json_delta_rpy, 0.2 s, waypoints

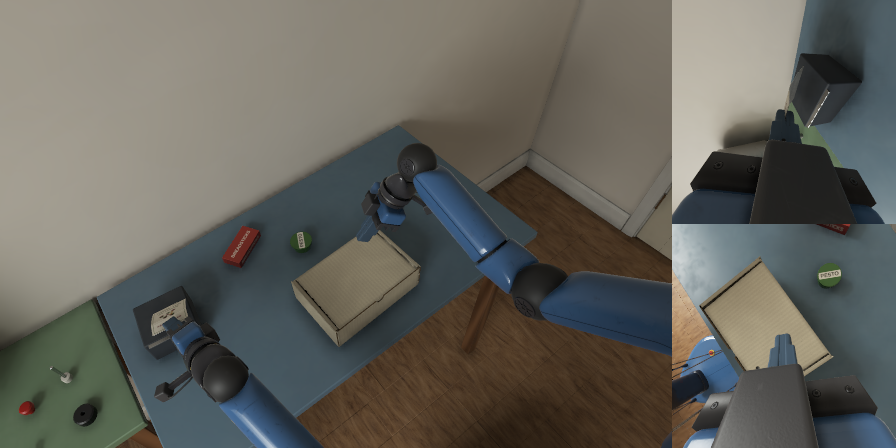R 685 -52 158, 17 46 -87, 94 -34 0, 0. L 727 390 153, 90 24 -36, -38 2 -92, 0. Base. Camera 165 273 1000, 55 -27 -79, -53 -84 -8

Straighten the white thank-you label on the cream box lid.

{"right": {"position": {"x": 2.5, "y": -6.9, "z": 0.5}, "rotation": {"roll": 1.3, "pitch": -0.8, "yaw": 12.6}}, "left": {"position": {"x": -27.4, "y": -93.7, "z": 8.9}, "rotation": {"roll": 0.0, "pitch": -0.5, "yaw": 0.2}}}
